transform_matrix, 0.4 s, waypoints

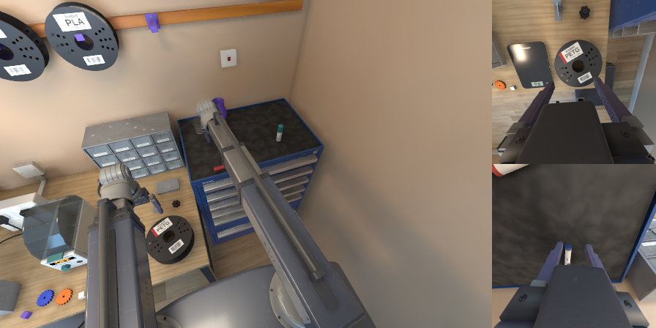R 759 -118 1016, 29 -8 -95, 27 96 0, 44. L 466 207 1004, 0 0 -100, 0 -100 0, 80. Camera 33 -25 1699, 60 -21 -77, -33 -94 0
right matrix: -0.917 0.272 0.293 0.759 0.258 0.962 -0.085 -0.118 -0.305 -0.002 -0.952 1.016; gripper: 0.044
left matrix: 1.000 0.000 -0.001 0.466 0.000 -1.000 0.000 0.207 -0.001 0.000 -1.000 1.004; gripper: 0.080

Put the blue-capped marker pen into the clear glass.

right matrix: -0.913 0.285 0.291 0.798 0.271 0.959 -0.088 -0.141 -0.304 -0.002 -0.953 1.016
